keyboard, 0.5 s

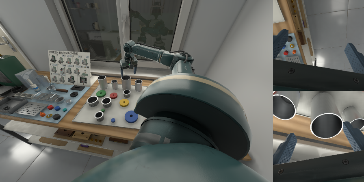R -61 349 623, -10 97 23, -91 0 -42, 91. L -405 166 114, 0 100 0, -50 0 -87, 110. Base. Head -60 40. Camera 518, 0 64 77, 100 0 0

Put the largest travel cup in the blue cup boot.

R> a12 f10 s1 e1
